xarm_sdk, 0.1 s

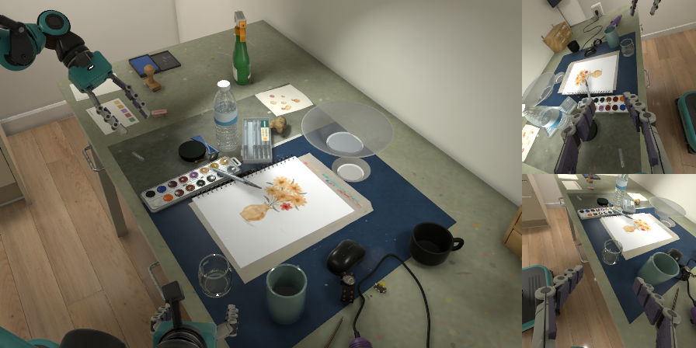R 550 -336 129, 42 64 -64, 83 -56 0, 92. L 627 145 198, 32 -71 -63, -95 -27 -18, 54. Camera 404 -768 868, 38 62 -69, 85 -53 0
right.set_servo_cartesian([550.5, -335.7, 129.3, -179.8, -50.0, 56.1])
right.set_gripper_position(674)
left.set_servo_cartesian([627.1, 145.2, 198.4, -163.8, -49.2, -86.5])
left.set_gripper_position(398)

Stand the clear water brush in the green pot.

right.set_servo_cartesian([527.3, -363.7, 144.6, -179.6, -50.0, 56.0])
left.set_servo_cartesian([686.7, 123.4, 157.9, -169.8, -49.9, -78.4])
